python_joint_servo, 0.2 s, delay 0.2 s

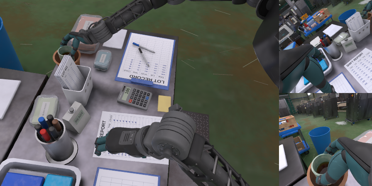R joints 65 45 -89 60 21 -40 141, 755 -445 105, 64 24 -73, 35 -94 0, 63, tips 15 7 125, 24 84 125, 6 84 125, -10 42 56. L joints 39 27 -27 107 40 -88 13, 578 143 267, 1 -4 -100, -91 42 -3, 96, tips 15 12 123, 21 -106 124, 4 -106 125, -13 -107 122. Torso joints 376. Base. Camera 613 372 846, -16 -57 -81, -98 20 6
right.servo_j([1.136, 0.794, -1.552, 1.054, 0.371, -0.694, 2.463])
right.gripper.move(0.063)
right.move_thumb(0.015, 0.007, 0.125)
right.move_index(0.024, 0.084, 0.125)
right.move_middle(0.006, 0.084, 0.125)
right.move_ring(-0.010, 0.042, 0.056)
left.servo_j([0.673, 0.470, -0.472, 1.876, 0.691, -1.533, 0.230])
left.gripper.move(0.096)
left.move_thumb(0.015, 0.012, 0.123)
left.move_index(0.021, -0.106, 0.124)
left.move_middle(0.004, -0.106, 0.125)
left.move_ring(-0.013, -0.107, 0.122)
torso.move(0.376)
base.move(0.000, 0.000, 0.000)

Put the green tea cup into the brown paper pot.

right.servo_j([1.104, 0.751, -1.560, 0.980, 0.334, -0.652, 2.505])
right.gripper.move(0.048)
right.move_thumb(0.017, 0.027, 0.123)
right.move_index(0.023, 0.074, 0.124)
right.move_middle(0.006, 0.075, 0.123)
right.move_ring(-0.010, 0.041, 0.057)
left.servo_j([0.673, 0.469, -0.473, 1.874, 0.690, -1.532, 0.229])
